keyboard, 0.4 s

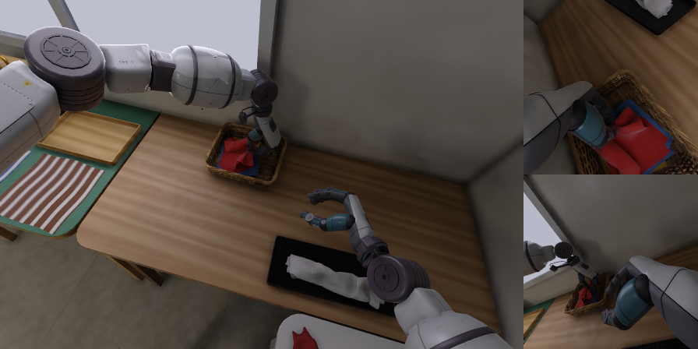R 168 577 315, -75 52 42, 49 0 87, 37, tips 21 29 153, 30 86 155, 6 87 154. L 18 708 610, -45 88 14, -84 -47 27, 1, tips 22 -49 151, 30 -69 153, 6 -71 153. Base. Camera 777, 6 81 58, 100 -7 0

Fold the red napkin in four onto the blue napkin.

R> x1 L> z32 thumb -1 15 2 index 0 -13 1 middle 1 -10 1
